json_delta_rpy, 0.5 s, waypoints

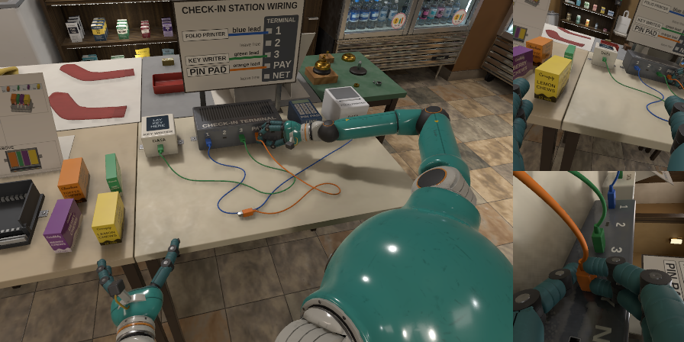R 659 -223 59, 80 55 -24, 18 17 97, 6, tips 0 -26 150, 12 -5 138, -12 -1 139. L 432 331 139, 87 -48 -11, -45 -87 21, 126, tips 0 75 145, 12 -74 147, -12 -74 147. Base. Camera 7 422 721, 53 -52 -67, -68 -73 3

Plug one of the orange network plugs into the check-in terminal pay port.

{"right": {"position": {"x": 5.2, "y": -5.5, "z": -0.9}, "rotation": {"roll": -0.5, "pitch": -1.1, "yaw": -2.7}, "grip": 0.00, "thumb": {"thumb_x": 0.0, "thumb_y": 16.4, "thumb_z": -4.9}, "index": {"index_x": 0.0, "index_y": 4.3, "index_z": -2.3}, "middle": {"middle_x": 0.0, "middle_y": -2.1, "middle_z": 0.0}}, "left": {"position": {"x": 0.9, "y": -0.6, "z": -0.3}, "rotation": {"roll": 0.1, "pitch": 0.0, "yaw": 0.0}}}
